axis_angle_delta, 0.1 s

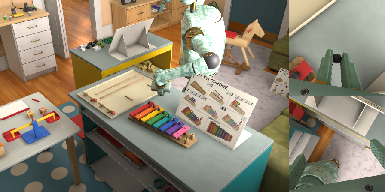R 327 -363 382, 41 -2 -91, -2 -100 1, 110. L 284 472 103, -3 -50 -86, -100 8 -1, 15. Base. Camera 258 2058 1127, 7 -83 -55, -100 -8 0

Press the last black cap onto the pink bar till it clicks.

right position: 0.0 -0.1 0.0; rotation: 0.12 -0.30 -0.95 0.2
left position: -2.3 4.0 0.2; rotation: 0.03 0.01 1.00 9.0; gripper: 0.0
base: 0.0 0.0 0.0
